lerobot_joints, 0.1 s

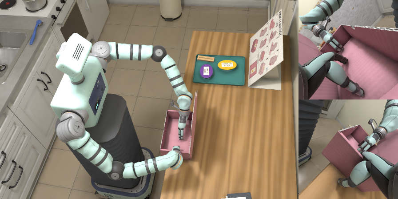R joints 35 20 -20 73 96 -101 -38, 478 -121 875, 0 1 -100, -2 100 1, 42, tips 13 12 104, 18 66 105, 3 66 105. L joints 80 33 -108 70 -42 33 96, 484 42 874, 0 -2 -100, -3 100 -2, 81, tips 13 10 103, 18 -89 104, 4 -89 106. Torso joints 340. Base. Camera 694 -820 2454, -23 54 -81, 97 21 -13
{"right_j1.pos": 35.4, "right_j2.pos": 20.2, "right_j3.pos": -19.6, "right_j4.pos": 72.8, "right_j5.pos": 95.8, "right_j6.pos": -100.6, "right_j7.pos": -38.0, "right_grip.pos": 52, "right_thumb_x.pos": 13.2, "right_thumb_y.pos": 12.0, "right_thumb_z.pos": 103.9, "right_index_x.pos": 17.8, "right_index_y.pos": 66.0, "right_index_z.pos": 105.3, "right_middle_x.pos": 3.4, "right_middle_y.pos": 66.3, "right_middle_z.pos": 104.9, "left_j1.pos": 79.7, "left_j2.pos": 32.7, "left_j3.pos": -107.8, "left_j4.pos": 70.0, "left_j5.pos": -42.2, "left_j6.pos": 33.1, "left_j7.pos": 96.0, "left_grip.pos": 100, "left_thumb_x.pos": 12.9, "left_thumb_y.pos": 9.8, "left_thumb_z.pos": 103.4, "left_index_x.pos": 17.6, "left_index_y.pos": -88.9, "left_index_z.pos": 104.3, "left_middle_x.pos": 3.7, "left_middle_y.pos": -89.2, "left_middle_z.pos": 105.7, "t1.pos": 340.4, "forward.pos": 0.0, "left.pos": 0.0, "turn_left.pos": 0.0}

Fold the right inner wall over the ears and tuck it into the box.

{"right_j1.pos": 35.9, "right_j2.pos": 21.2, "right_j3.pos": -20.1, "right_j4.pos": 74.3, "right_j5.pos": 96.8, "right_j6.pos": -102.0, "right_j7.pos": -35.6, "right_grip.pos": 48, "right_thumb_x.pos": 13.2, "right_thumb_y.pos": 15.0, "right_thumb_z.pos": 104.0, "right_index_x.pos": 17.9, "right_index_y.pos": 63.3, "right_index_z.pos": 105.3, "right_middle_x.pos": 3.4, "right_middle_y.pos": 65.9, "right_middle_z.pos": 104.9, "left_j1.pos": 80.0, "left_j2.pos": 31.6, "left_j3.pos": -108.9, "left_j4.pos": 68.8, "left_j5.pos": -42.6, "left_j6.pos": 33.8, "left_j7.pos": 96.5, "left_grip.pos": 90, "left_thumb_x.pos": 12.4, "left_thumb_y.pos": 11.0, "left_thumb_z.pos": 103.0, "left_index_x.pos": 17.5, "left_index_y.pos": -88.9, "left_index_z.pos": 104.5, "left_middle_x.pos": 4.7, "left_middle_y.pos": -79.2, "left_middle_z.pos": 107.9, "t1.pos": 339.6, "forward.pos": 0.1, "left.pos": 0.0, "turn_left.pos": 0.0}
